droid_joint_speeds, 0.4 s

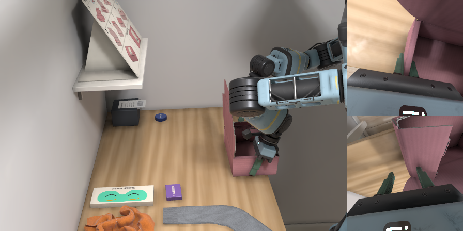R joints 49 44 -53 110 51 -73 32, 466 -183 887, 32 28 -91, -37 92 15, 59. L joints 91 6 -127 104 51 -72 -43, 365 43 800, 35 14 -93, 37 -93 0, 9. Torso joints 503. Base. Camera 79 1449 1716, 34 -83 -44, -93 -35 -5

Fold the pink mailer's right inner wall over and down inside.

[-0.09, -0.15, -0.21, 0.02, -0.65, -0.01, 0.20, 0.45, 0.00, 0.00, 0.00, 0.00, 0.00, 0.00, 0.00, 1.00, 0.000, 0.000, 0.000, 0.000]
